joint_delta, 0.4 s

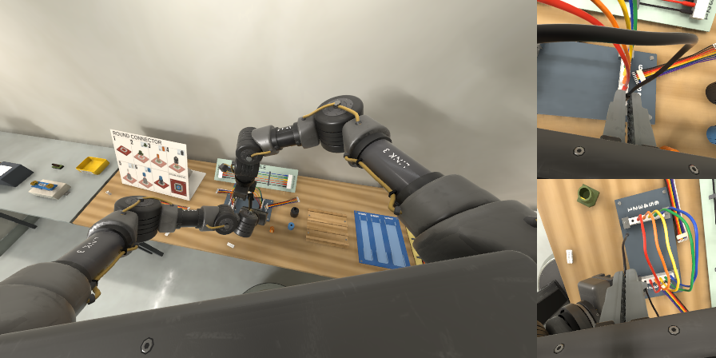R joints 83 -1 -111 80 -56 -6 100, 512 45 202, 8 20 -98, 95 -32 1, 2. L joints 53 11 -111 85 -9 -56 101, 502 -18 72, 59 -26 -76, -41 -91 -1, 5. Torso joints 922. Base. Camera 123 -10 829, 59 -8 -80, -14 -99 0

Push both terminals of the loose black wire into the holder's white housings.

R500500500500500500500498 L500501499501501500500495 B500500500
